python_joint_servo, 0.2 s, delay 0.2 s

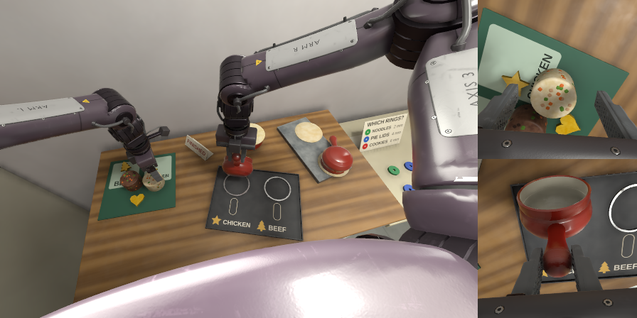R joints 113 21 -124 101 -60 19 8, 465 -85 185, -5 3 -100, -35 -94 -1, 31. L joints 100 31 -125 84 -61 11 -110, 537 201 108, 0 0 -100, -96 -28 0, 86. Torso joints 850. Base. Camera 128 -15 689, 54 -13 -83, -22 -97 0
right.servo_j([1.977, 0.373, -2.169, 1.765, -1.052, 0.340, 0.142])
right.gripper.move(0.031)
left.servo_j([1.739, 0.543, -2.174, 1.473, -1.066, 0.186, -1.917])
left.gripper.move(0.086)
torso.move(0.850)
base.move(0.000, 0.000, 0.000)

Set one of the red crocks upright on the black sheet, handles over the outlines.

right.servo_j([1.928, 0.378, -2.162, 1.837, -1.024, 0.248, 0.215])
right.gripper.move(0.024)
left.servo_j([1.738, 0.542, -2.174, 1.472, -1.066, 0.186, -1.917])
